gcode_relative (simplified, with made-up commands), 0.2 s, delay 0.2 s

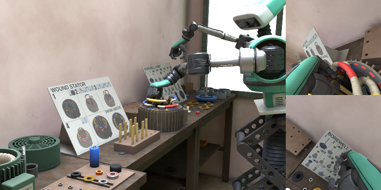R 501 -473 1064, -12 3 -99, 96 -26 -12, 12, tips 18 28 107, 17 67 107, 7 43 74, -10 40 65, -22 39 59. L 582 -36 877, 16 27 -95, -88 -40 -26, 5, tips 15 -32 125, 15 -61 126, 6 -44 74, -10 -40 66, -21 -39 60. Base. Camera 260 1711 1250, 21 -96 -18, -98 -21 1

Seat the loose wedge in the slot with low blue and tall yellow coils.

T1 G91 G1 X0.0 Y0.0 Z0.0 A0.0 B0.0 C0.0 S12.1
T2 G91 G1 X-0.1 Y-0.1 Z-0.7 A0.0 B0.0 C0.0 S5.4
